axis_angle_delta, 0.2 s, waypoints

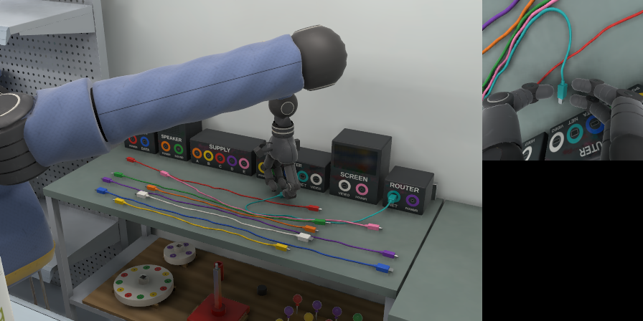R 812 -278 19, 0 0 -100, 44 90 0, 27, tips 0 -26 159, 15 24 160, -15 24 160. Base. Camera -396 -1181 824, 68 60 -42, 65 -76 -2

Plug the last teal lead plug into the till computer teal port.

position: -0.2 0.0 -1.1; rotation: 0.20 -0.55 -0.81 0.7; gripper: 2.8; thumb: 0.0 0.0 -0.1; index: 0.0 0.0 0.0; middle: 0.0 0.1 0.0
base: 0.0 0.0 0.0
